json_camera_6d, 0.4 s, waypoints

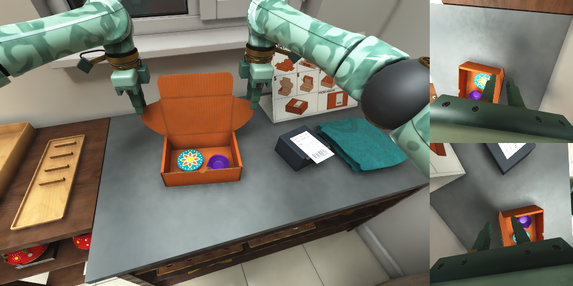R 109 -126 551, 1 67 74, 10 74 -67, 41. L -210 -103 533, 0 67 74, -10 -73 67, 24. Base. Head 2 48. Camera 1289, 0 -67 -74
{"right": {"position": [0.109, -0.126, 0.551], "rotation": [0.995, -0.077, 0.059, 0.097, 0.736, -0.670], "gripper": 0.041}, "left": {"position": [-0.210, -0.103, 0.533], "rotation": [-0.995, 0.073, -0.070, -0.101, -0.735, 0.671], "gripper": 0.024}, "base": [0.000, 0.000, 0.000], "head": [0.035, 0.839]}

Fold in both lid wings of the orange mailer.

{"right": {"position": [0.109, -0.113, 0.563], "rotation": [0.995, -0.076, 0.060, 0.097, 0.736, -0.670], "gripper": 0.001}, "left": {"position": [-0.210, -0.092, 0.546], "rotation": [-0.995, 0.073, -0.070, -0.101, -0.734, 0.671], "gripper": 0.000}, "base": [0.000, 0.000, 0.000], "head": [0.034, 0.839]}
